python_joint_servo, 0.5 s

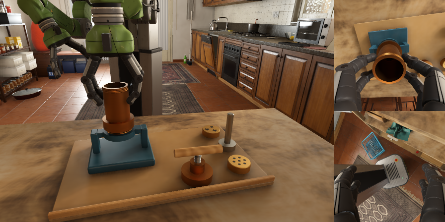R joints -18 -56 71 100 94 -152 117, 266 -6 156, -18 43 -88, 89 -31 -33, 126, tips 18 -74 147, 18 74 147, -18 74 147, -18 -74 147. L joints 25 -7 90 24 50 -135 -32, 500 404 168, 0 0 -100, -55 84 0, 48, tips 19 31 146, 18 -33 146, -18 -33 147, -18 32 146. Torso joints 758. Base. Camera 849 721 328, -81 -44 -39, -48 88 0
right.servo_j([-0.318, -0.969, 1.242, 1.753, 1.645, -2.646, 2.043])
right.gripper.move(0.126)
right.move_thumb(0.018, -0.074, 0.147)
right.move_index(0.018, 0.074, 0.147)
right.move_middle(-0.018, 0.074, 0.147)
right.move_ring(-0.018, -0.074, 0.147)
left.servo_j([0.444, -0.126, 1.577, 0.412, 0.867, -2.348, -0.564])
left.gripper.move(0.048)
left.move_thumb(0.019, 0.031, 0.146)
left.move_index(0.018, -0.033, 0.146)
left.move_middle(-0.018, -0.033, 0.147)
left.move_ring(-0.018, 0.032, 0.146)
torso.move(0.758)
base.move(0.000, 0.000, 0.000)

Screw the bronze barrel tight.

right.servo_j([-0.316, -0.971, 1.254, 1.744, 1.652, -2.653, 2.050])
left.servo_j([0.441, -0.115, 1.578, 0.398, 0.861, -2.345, 0.595])
left.gripper.move(0.031)
left.move_thumb(0.018, 0.023, 0.145)
left.move_index(0.018, -0.028, 0.146)
left.move_middle(-0.018, -0.032, 0.147)
torso.move(0.756)
